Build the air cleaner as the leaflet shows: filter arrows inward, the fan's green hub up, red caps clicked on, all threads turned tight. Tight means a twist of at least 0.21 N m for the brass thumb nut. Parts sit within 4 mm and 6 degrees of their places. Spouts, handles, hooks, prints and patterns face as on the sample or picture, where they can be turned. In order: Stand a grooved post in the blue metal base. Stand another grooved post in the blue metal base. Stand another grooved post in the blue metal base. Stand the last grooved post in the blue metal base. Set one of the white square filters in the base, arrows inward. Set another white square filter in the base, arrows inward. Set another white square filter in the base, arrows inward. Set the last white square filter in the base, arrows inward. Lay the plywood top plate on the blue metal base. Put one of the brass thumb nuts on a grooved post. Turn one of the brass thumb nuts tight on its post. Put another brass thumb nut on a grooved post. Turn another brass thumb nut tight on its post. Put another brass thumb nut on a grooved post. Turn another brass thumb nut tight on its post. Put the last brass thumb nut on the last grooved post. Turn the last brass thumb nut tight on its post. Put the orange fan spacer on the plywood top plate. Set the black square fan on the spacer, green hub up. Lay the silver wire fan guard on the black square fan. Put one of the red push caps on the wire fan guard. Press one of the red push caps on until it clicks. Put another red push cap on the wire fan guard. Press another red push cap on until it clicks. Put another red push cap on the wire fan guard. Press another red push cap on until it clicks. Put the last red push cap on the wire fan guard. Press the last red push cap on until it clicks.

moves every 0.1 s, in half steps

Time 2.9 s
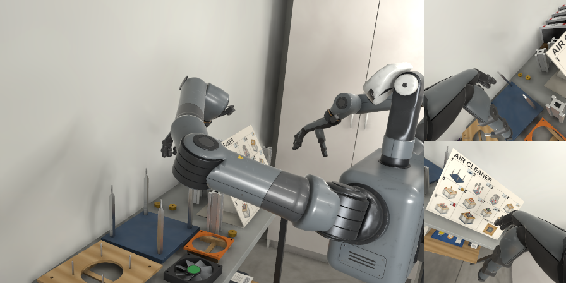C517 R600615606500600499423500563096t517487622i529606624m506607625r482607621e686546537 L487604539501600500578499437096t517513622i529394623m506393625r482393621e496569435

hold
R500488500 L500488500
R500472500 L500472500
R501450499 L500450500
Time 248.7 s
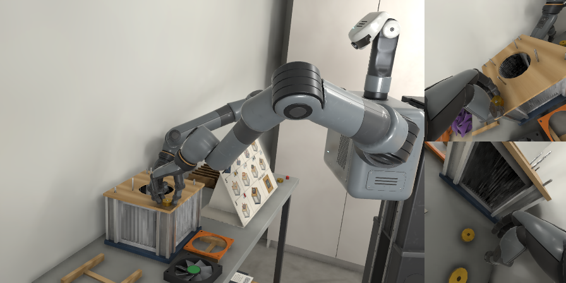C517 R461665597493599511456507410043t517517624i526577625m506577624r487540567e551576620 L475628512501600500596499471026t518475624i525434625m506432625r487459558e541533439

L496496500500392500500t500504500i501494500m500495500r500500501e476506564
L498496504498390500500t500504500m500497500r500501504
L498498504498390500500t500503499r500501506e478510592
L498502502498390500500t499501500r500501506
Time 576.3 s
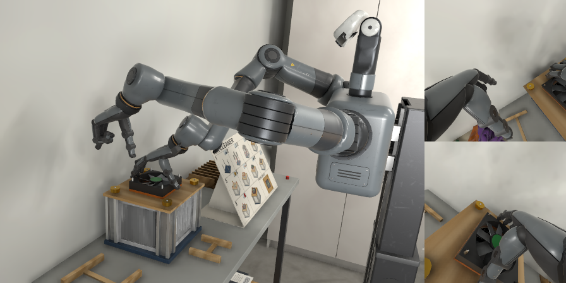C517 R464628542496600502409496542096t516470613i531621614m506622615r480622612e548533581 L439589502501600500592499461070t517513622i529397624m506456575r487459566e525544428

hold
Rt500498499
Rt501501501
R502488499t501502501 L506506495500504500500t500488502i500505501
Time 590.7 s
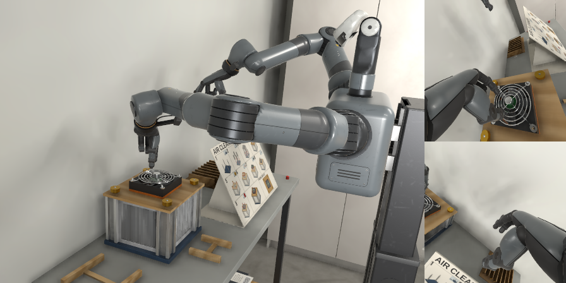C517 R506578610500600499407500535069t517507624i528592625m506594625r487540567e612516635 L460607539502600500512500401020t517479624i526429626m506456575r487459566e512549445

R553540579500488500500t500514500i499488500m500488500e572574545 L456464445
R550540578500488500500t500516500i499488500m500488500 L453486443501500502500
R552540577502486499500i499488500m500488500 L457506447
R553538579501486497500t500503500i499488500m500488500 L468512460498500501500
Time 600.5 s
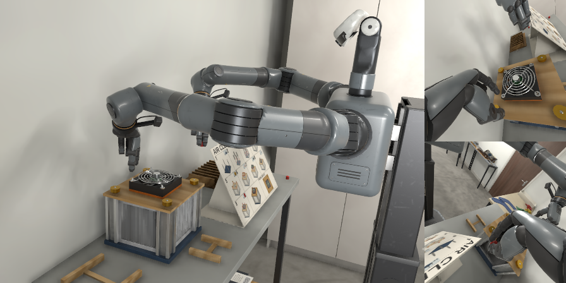C517 R500604581501600500493500400005t517535623i524555624m506558624r487542556e579555640 L448606525501600499512499401020t517479624i526429626m506456575r487459566e513550442

R451526410500466500500e412522436
R452526412500466500500e414524426
R452524412499466503500e416520416
R456526417499470503500e430516414
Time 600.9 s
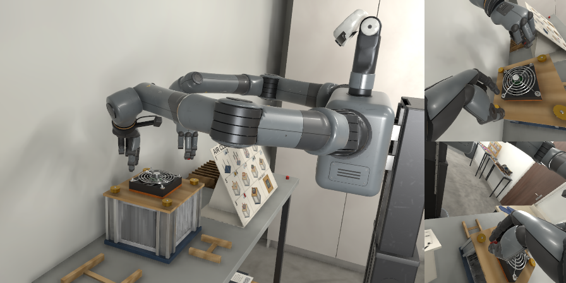C517 R488610560501600500523500403005t517535623i524555624m506558624r487542556e559560623 L448607525501600499512499401020t517479624i526429626m506456575r487459566e513550442

R460524426501472502500
R473522448501480502500
R486520471500490500500
R496512491
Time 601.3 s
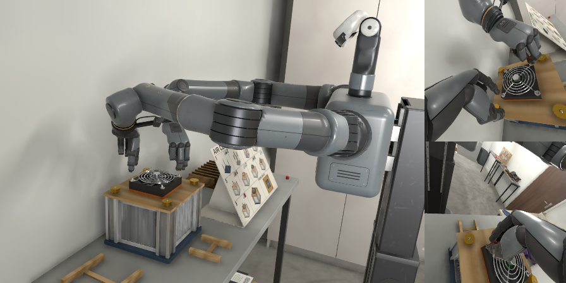C517 R482615549502600500535500406005t517535623i524555624m506558624r487542556e550563608 L448606525501600500512499401020t517479624i526429626m506456575r487459566e513551442

R500504500
hold
hold
R499508498
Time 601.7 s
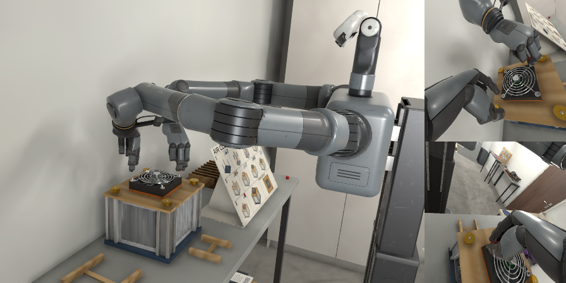C517 R483615550501600500534500406005t517535623i524555624m506558624r487542556e550563608 L448606525501600499512499401020t517479624i526429626m506456575r487459566e513551442

R500514500
R500516500
R500512500499498503500
R502508499
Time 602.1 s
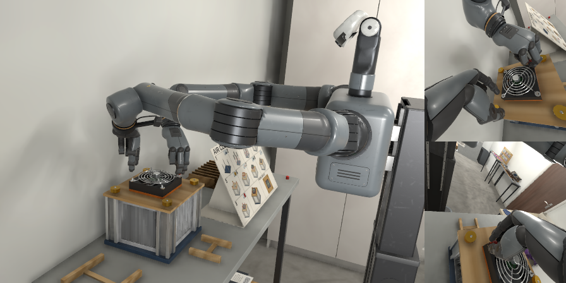C517 R482618550501600500535500406005t517535623i524555624m506558624r487542556e550565608 L448606525501600499512499401020t517479624i526429626m506456575r487459566e513551442

R501502502500500500500
hold
R500500500
hold
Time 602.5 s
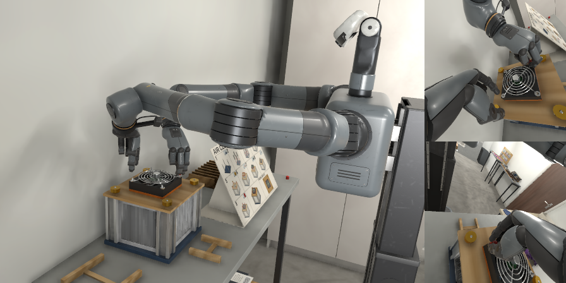C517 R483618550501600500535500406005t517535623i524555624m506558624r487542556e550565608 L448606525501600499512499401020t517479624i526429626m506456575r487459566e513551442

R501502502
R500504500
R500504500
hold
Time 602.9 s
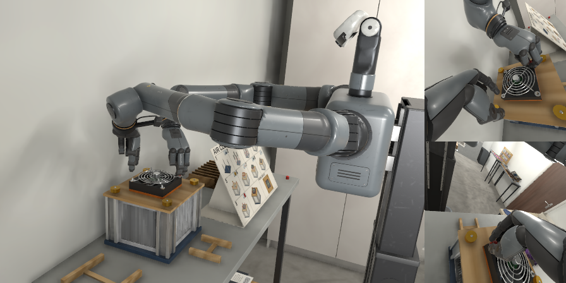C517 R483619550501600500535500406005t517535623i524555624m506558624r487542556e550565608 L448606525501600499512499401020t517479624i526429626m506456575r487459566e513551442

hold
hold
Rt501509498i500496499m500495498
Rt500499500i500499500m500499500
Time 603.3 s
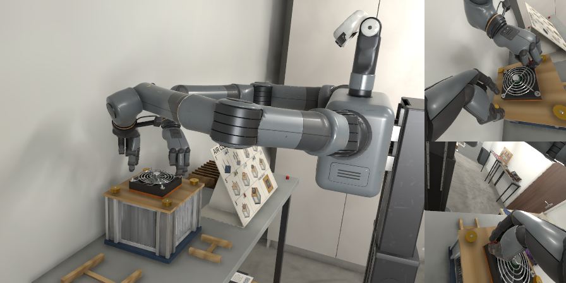C517 R483619550501600500535500406006t517535623i524555625m506558624r487542556e550565608 L448606525501600499512499401020t517479624i526429626m506456575r487459566e513551442

Ri500501500m500501500
Rt500499500i500501500m500502500
Rt500499499i500502499m500502499
Rt500498500i500503500m500503500
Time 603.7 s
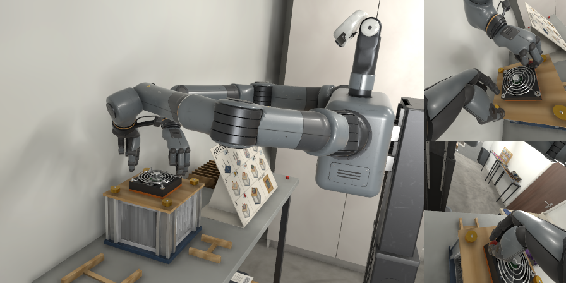C517 R483619550501600500535500406010t516532623i524557624m506561624r487542556e550565608 L448606525501600499512499401020t517479624i526429626m506456575r487459566e513551442

Rt500493500i501512500m500508500r500499504
Rr500499505
Rt500496500i501507500m500504500r500500506
Rr500499506
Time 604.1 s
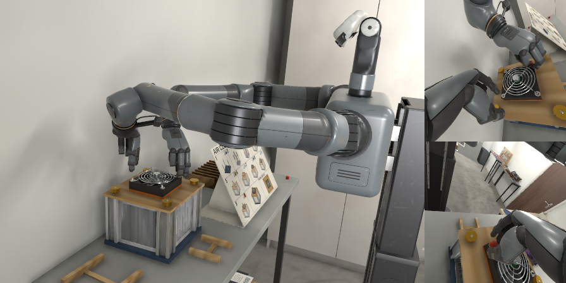C517 R483619550501600500535500406024t516527623i525568625m506568624r487541562e550565608 L448606525501600499512499401020t517479624i526429626m506456575r487459566e513551442

Rr500499505
hold
R500496500r500500502
R500488500
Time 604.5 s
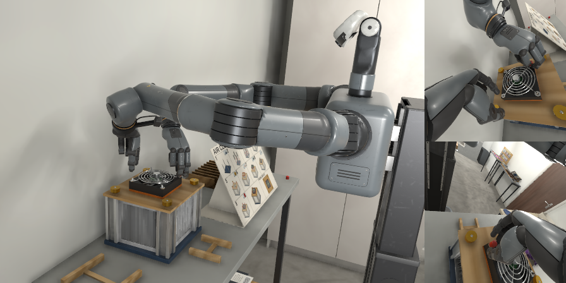C517 R482619550501600500535500406024t516527623i525567625m506567624r487540566e550565608 L448606525501600499512499401020t517479624i526429626m506456575r487459566e513551442

R500482500
R500482500
R502486499
hold
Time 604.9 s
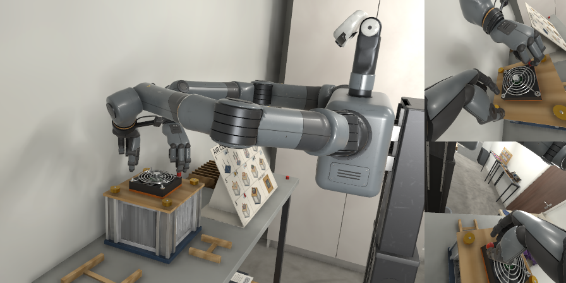C517 R483615550501600500535500406024t516527623i525567625m506567624r487540567e550564608 L448606525501600499512499401020t517479624i526429626m506456575r487459566e513551442

hold
hold
Rt500504500i500495500m500496500
hold
Ri500495500m500496500
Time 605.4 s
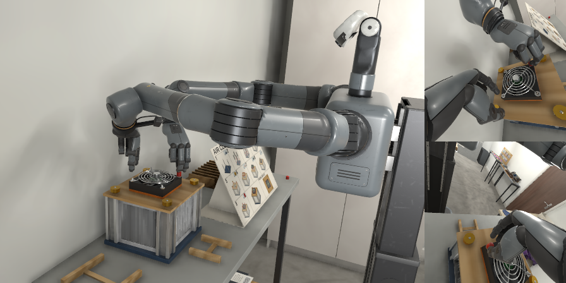C517 R483615550501600500535500406017t516530623i525563625m506564624r487540567e550564608 L448606525501600499512499401020t517479624i526429626m506456575r487459566e513551442

Rt500503500i500495500m500496500
Ri500495500m500496500
Rt500503500i500495500m500496500
Rt500503501i499495500m500496501
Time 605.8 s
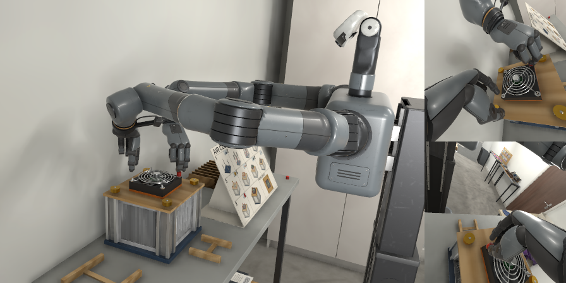C517 R483615550501600500535500406010t516532623i524558625m506559624r487540567e550564608 L448606525501600499512499401020t517479624i526429626m506456575r487459566e513551442

Rt500503501i499495500m500496501
Rt500504500i499494500m500495500
Rt500506500m500494500
Rt500506500
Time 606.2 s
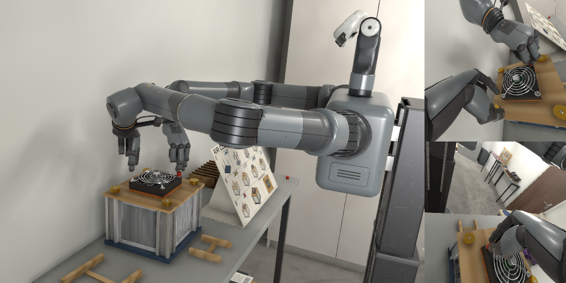C517 R483615550501600500535500406000t516537624i524552625m506554625r487540567e550564608 L448606525501600499512499401020t517479624i526429626m506456575r487459566e513551442

Rt500505500m500497500
Rt501504499i500498499m500497499
Rt502512496i499494498m500494497r500500498
Rt503520492i499489496m500490495r500500497
Rt502517493i499491496m500492496
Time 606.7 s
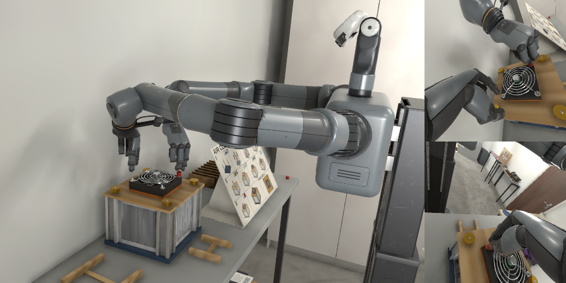C517 R483615550501600500535500406000t517542623i524551625m506549624r487541565e550564608 L448606525501600499512499401020t517479624i526429626m506456575r487459566e513551442

R500504500t501507498i500495498m500498499r500500497
R500512500t500500499i500499499m500501500r500500497
R500516500m500501500
R500518500r500501498
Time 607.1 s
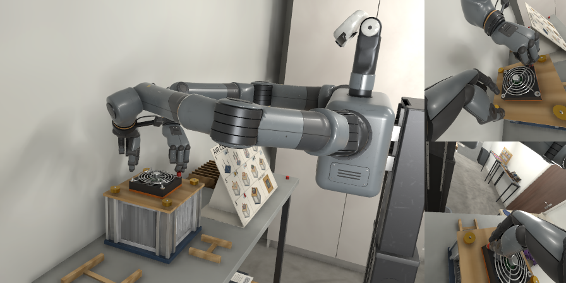C517 R483617549500600500535500406000t516540623i524552625m506548623r487541561e550564608 L448606525501600499512499401020t517479624i526429626m506456575r487459566e513551442

R501524502t501508497i500496498m500499499
R500530504t503520492i499490496m500494498e500506500
R499534503t505531485i499482493m500489495r500500499
R499538503t505531485i498481492m500489495r500501498
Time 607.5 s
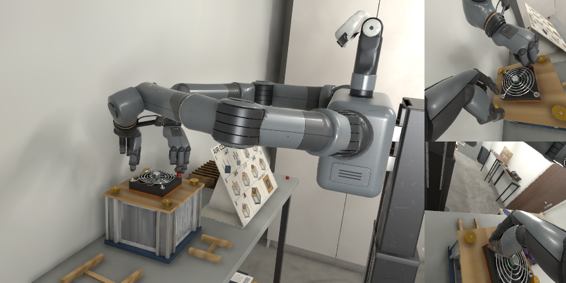C517 R483618550499600500535500406000t516542622i524550625m506545621r487541560e550564608 L449606525501600499512499401020t517479624i526429626m506456575r487459566e513551442

R498540501r500501497
hold
Rr500501498
hold
hold
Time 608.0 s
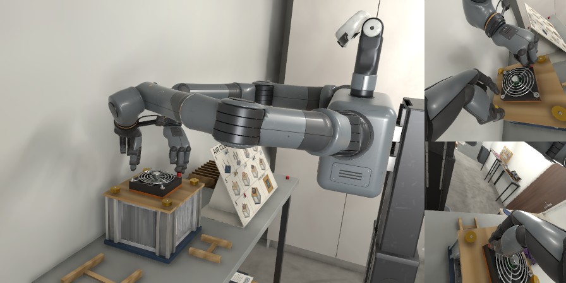C517 R483618550499600500535500406000t516542622i524550625m506545621r486543557e550564608 L449606525501600499512499401020t517479624i526429626m506456575r487459566e513551442

R498524501
R498510501
R498498501
R499486498
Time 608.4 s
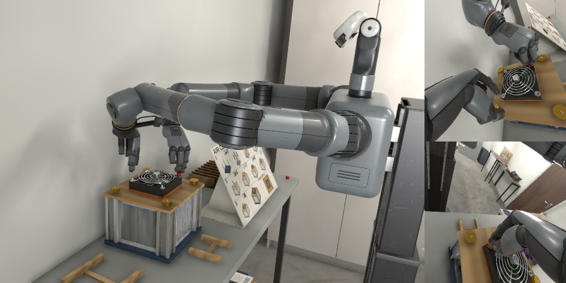C517 R483617550500600500535500406000t516543622i524550625m506546622r486543557e550564608 L448606525501600499512499401020t517479624i526429626m506456575r487459566e513551442

R499486498
Rt504526487i499486493m500492495
hold
hold
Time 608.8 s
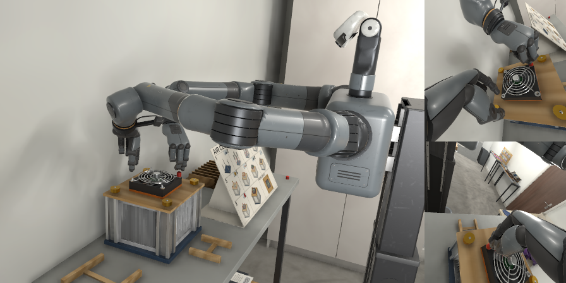C517 R482616550501600500535500406000t516543622i524551625m506546622r486543557e550564608 L448606525501600499512499401020t517479624i526429626m506456575r487459566e513551442

Rt505529485i499484492m500490494
Rt505527486i499485493m500491494
Rt503515493i500494496m500500498r500498503
Rt501494500i501508500m500512502r500497507
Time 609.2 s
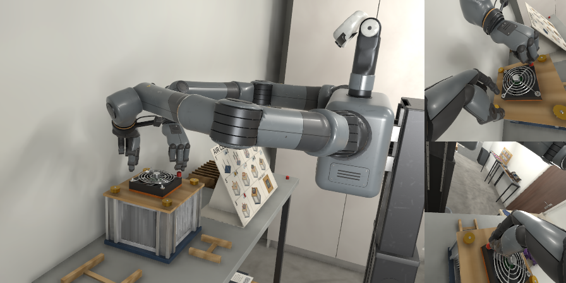C517 R482616550501600500535500406000t517544622i524552625m506548622r487542558e550564608 L448606525501600499512499401020t517479624i526429626m506456575r487459566e513551442

Rt500482501i501515500m500521503r500499507
Ri501513501m500518503r500499506
Ri501511500r500500504
Ri500505500
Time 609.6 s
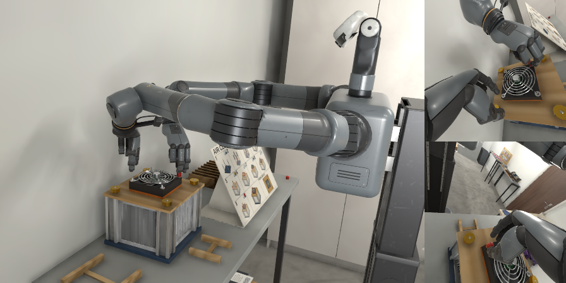C517 R482616550501600500535500406024t517527623i525567625m506567625r487540566e550564608 L448606525501600499512499401020t517479624i526429626m506456575r487459566e513551442

Ri500502500
Ri500499500
Ri500499500
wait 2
R500502500
R500510500
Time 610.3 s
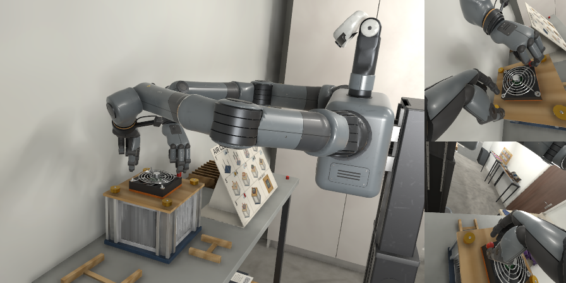C517 R482616550501600500535500406025t516526623i525567625m506568625r487541566e550564608 L448606525501600499512499401020t517479624i526429626m506456575r487459566e513551442

R501518502
R501518502
R502516499
hold
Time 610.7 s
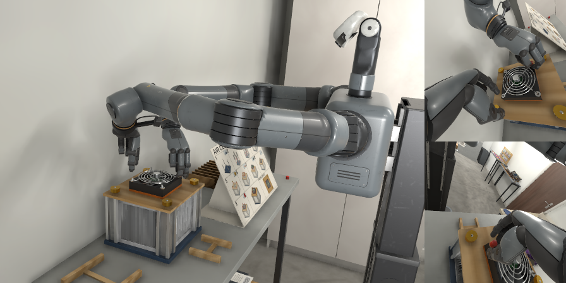C517 R483620550501600500535500406025t516526623i525567625m506568625r487541566e550566608 L448606525501600499512499401020t517479624i526429626m506456575r487459566e513551442

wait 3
Ri500498500m500498500
Rt500504501i499495500m500494500
hold
R500500500t500504500i499494500m500494500
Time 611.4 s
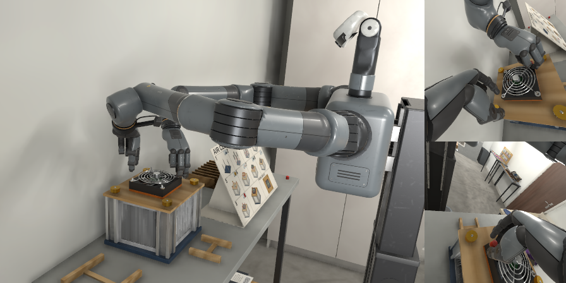C517 R483620550501600500535500406019t516528624i525563625m506563625r487541566e550566608 L448606525501600499512499401020t517479624i526429626m506456575r487459566e513551442

Rt500506500i499494500m500494500
Rt500506500i499494500m500494500
Ri499494500m500499500
Rt500503500i499494500m500500499
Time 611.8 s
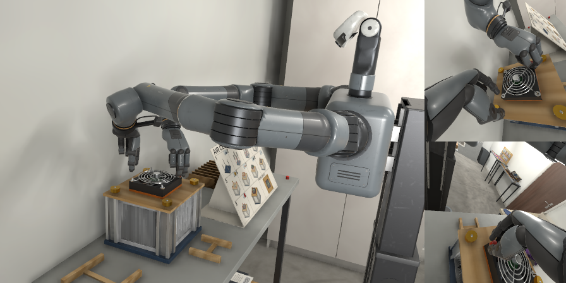C517 R483620550501600500535500406009t516533624i524557625m506559626r487541566e550566608 L448606525501600499512499401020t517479624i526429626m506456575r487459566e513551442

Rt501504499i500498499m500496498
Rt501511496i500495497m500492497r500500498
Rt502516494i499493496m500490496r500500497
hold
